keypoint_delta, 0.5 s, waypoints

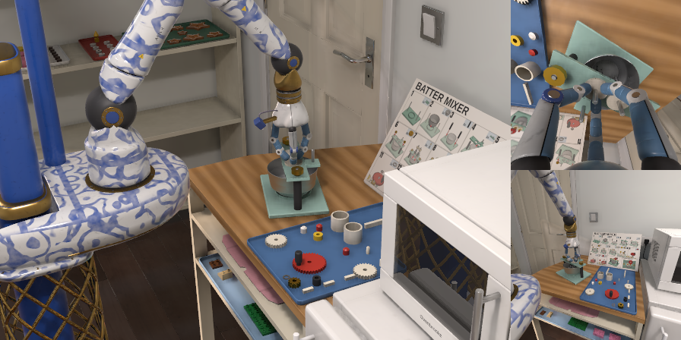R 58 825 1691, 3 100 0, -7 0 100, 18, tips 0 -17 146, 14 8 146, -15 9 146. Base. Camera 1753, -2 45 89, 100 4 0

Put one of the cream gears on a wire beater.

R496461486503499496500499505t500497500i503502500m497501500 B500500500
